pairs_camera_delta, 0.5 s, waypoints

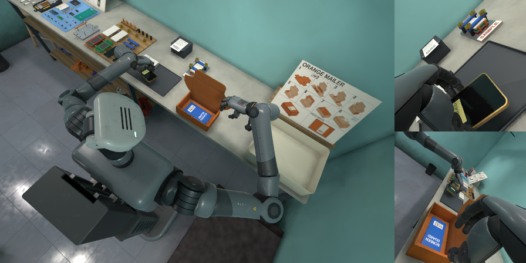R 146 -95 892, -27 25 93, -67 -75 1, 35, tips 17 21 124, 26 73 125, 6 73 125, -15 73 121. L -325 -383 1175, -9 43 90, -71 61 -36, 67, tips 16 -3 124, 27 -86 125, 6 -86 125, -16 -84 121. Base. Camera 1775, 10 -44 -89

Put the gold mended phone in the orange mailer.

R: position x=+0 y=+1 z=-1 rotation rx=+0.1 ry=+0.0 rz=+0.0 grip=+1 thumb thumb_x=+0 thumb_y=+0 thumb_z=+0 index index_x=+0 index_y=+0 index_z=+0 middle middle_x=+0 middle_y=+0 middle_z=+0 ring ring_x=+0 ring_y=-1 ring_z=+0 | L: position x=+70 y=+70 z=-56 rotation rx=+0.3 ry=-2.5 rz=-4.9 grip=-14 thumb thumb_x=+2 thumb_y=-23 thumb_z=-1 index index_x=-1 index_y=+11 index_z=-1 middle middle_x=+0 middle_y=+7 middle_z=-1 ring ring_x=+0 ring_y=+2 ring_z=+0 | base forward=+0 left=+0 turn_left=+0.0
